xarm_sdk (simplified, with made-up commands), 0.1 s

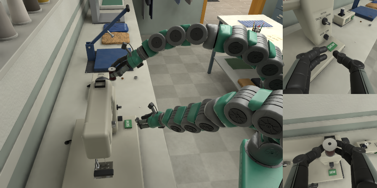R 799 -52 379, 75 31 -58, 39 -92 0, 23, tips 0 -21 145, 12 19 147, -12 20 147. L 653 -29 161, 78 -28 -56, -35 -94 0, 13, tips 0 16 146, 12 -14 146, -12 -14 146. Camera 391 636 870, 29 -73 -61, -93 -37 1
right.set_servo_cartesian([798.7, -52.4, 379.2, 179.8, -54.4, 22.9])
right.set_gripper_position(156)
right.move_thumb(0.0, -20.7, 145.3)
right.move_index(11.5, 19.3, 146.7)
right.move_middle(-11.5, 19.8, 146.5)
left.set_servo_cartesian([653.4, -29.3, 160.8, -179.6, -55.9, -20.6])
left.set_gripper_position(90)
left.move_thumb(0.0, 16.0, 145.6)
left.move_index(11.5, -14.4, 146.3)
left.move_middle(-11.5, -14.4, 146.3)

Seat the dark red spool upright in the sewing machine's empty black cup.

right.set_servo_cartesian([839.1, -34.9, 377.3, 179.9, -54.9, 22.9])
right.set_gripper_position(57)
right.move_thumb(0.0, -9.2, 141.3)
right.move_index(11.5, 10.8, 144.3)
right.move_middle(-11.5, 11.5, 144.2)
left.set_servo_cartesian([653.5, -29.3, 160.6, -179.6, -55.9, -20.6])
left.set_gripper_position(94)
left.move_thumb(0.0, 16.5, 144.9)
left.move_index(11.5, -14.8, 146.4)
left.move_middle(-11.5, -14.8, 146.4)
